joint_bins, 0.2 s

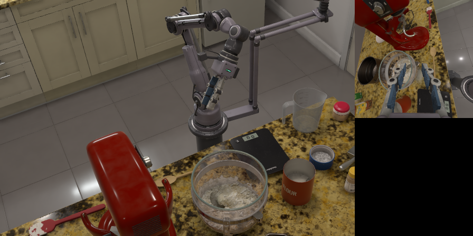R joints -18 -28 61 -41 82 -66, 276 -75 1279, 33 -58 -74, -93 -6 -37, 40. Camera 1372 -409 2345, -70 14 -70, 29 95 -9

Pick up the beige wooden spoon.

134 114 150 127 134 118 91
